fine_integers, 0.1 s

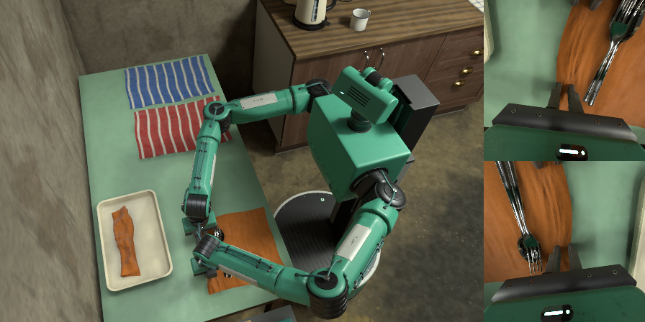R 635 75 813, 1 2 -100, 100 -2 1, 16. L 640 217 814, 0 -5 -100, -100 2 0, 15. Base. Camera 721 729 2139, -20 -56 -80, -95 31 2
63466,7548,81323,-22405,-21917,-257,1611,64021,21674,81353,21794,-22152,545,1501,0,0,0

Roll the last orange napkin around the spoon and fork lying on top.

63252,7576,81018,-22340,-21857,-226,1007,63740,21699,81033,21780,-22135,407,1108,-12,12,0
